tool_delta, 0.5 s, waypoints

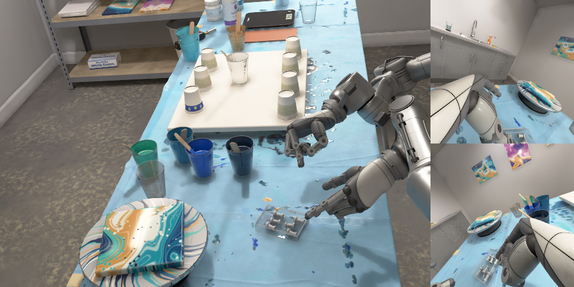R 101 729 961, -23 51 -83, -96 -1 27, 0, tips 22 47 87, 19 49 134, 6 47 81, -11 43 71. L 118 708 805, -77 54 33, 43 6 90, 64, tips 10 4 134, 16 -106 135, 7 -47 80, -11 -44 71. Camera 834, -8 56 83, 99 14 0

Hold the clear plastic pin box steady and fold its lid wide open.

R465508560519498490500t500500500i500502500m500500500r500500500 L453523560500499500499t500500500i500500500m500500500r500500501
